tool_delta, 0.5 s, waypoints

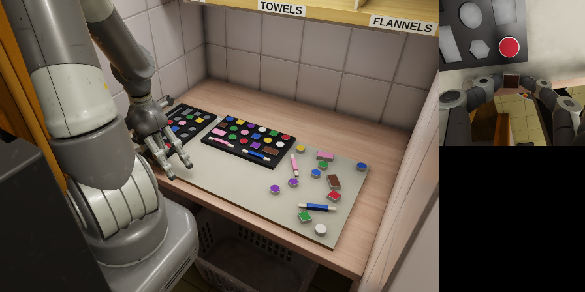R -218 611 733, 1 100 -1, 71 -2 -70, 27, tips 0 -26 176, 30 124 157, 0 24 178, -30 124 157. Camera 647, -3 63 78, 100 4 0

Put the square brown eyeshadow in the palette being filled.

R500500497500500500480t500505500i500494505m500495500r500494505
